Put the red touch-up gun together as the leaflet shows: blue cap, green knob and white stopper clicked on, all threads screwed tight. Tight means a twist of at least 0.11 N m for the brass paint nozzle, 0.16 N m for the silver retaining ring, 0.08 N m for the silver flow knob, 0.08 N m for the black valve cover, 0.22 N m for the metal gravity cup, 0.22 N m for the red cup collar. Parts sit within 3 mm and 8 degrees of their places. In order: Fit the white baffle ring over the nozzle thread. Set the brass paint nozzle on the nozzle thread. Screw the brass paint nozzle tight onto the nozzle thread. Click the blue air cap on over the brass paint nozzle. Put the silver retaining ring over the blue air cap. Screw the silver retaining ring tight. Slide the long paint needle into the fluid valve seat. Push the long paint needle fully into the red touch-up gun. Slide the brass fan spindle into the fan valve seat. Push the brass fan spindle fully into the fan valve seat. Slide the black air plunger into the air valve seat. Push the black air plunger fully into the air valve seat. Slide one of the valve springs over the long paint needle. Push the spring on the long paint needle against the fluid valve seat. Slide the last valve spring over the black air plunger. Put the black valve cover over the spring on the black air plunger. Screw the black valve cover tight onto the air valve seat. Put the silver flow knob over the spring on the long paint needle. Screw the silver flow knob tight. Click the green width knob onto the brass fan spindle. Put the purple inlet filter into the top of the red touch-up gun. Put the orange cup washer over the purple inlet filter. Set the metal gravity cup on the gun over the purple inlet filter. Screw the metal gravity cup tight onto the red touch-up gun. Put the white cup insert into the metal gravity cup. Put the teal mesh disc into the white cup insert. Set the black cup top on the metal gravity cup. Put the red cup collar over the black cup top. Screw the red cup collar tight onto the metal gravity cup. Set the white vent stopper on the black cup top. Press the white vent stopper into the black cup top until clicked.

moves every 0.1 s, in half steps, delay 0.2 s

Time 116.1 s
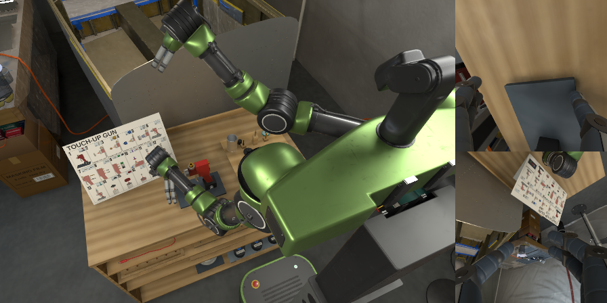C552 R449630445448583520472506404046t500468646i512531647m488531647e536641397 L439779415514593467503533594119t500562650i512426646m488426646e494728358

Lt500511496
hold
hold
hold
L487480486t500499500i500502500m500502500
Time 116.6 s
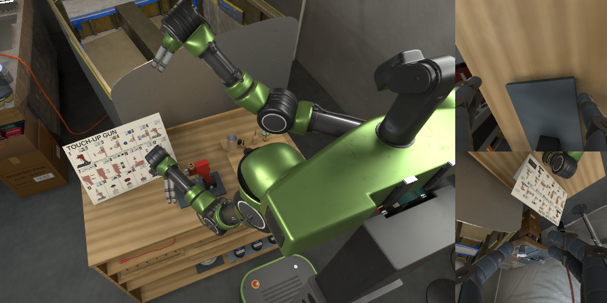C552 R449631445448583520472506404046t500468646i512531647m488531647e536641397 L439779416514593466503534594126t500574646i512426646m488426646e494728358

L470466476t500490500i500511500m500510500
L451454465501504502500t500488500i500512500m500512500
L443458460503510503500t500489500i500511500m500511500
L435478457508528507500t500489500i500511500m500511500
L430500457512544512500t500489500i500512500m500511500
